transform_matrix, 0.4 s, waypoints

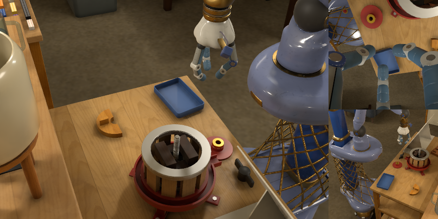R 431 78 290, -2 0 -100, 72 -69 -2, 30, tips 0 -22 147, 21 12 147, -20 11 147. Base. Camera 851 703 843, -32 -66 -68, -91 41 3
matrix: 0.692 0.721 -0.022 0.431 0.722 -0.692 0.002 0.078 -0.014 -0.017 -1.000 0.290; gripper: 0.030; thumb: 0.000 -0.022 0.147; index: 0.021 0.012 0.147; middle: -0.020 0.011 0.147
base: 0.000 0.000 0.000

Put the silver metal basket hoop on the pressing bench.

matrix: 0.992 0.122 -0.015 0.519 0.123 -0.990 0.070 0.075 -0.006 -0.071 -0.997 0.213; gripper: 0.012; thumb: 0.000 -0.014 0.146; index: 0.012 0.007 0.145; middle: -0.011 0.006 0.145
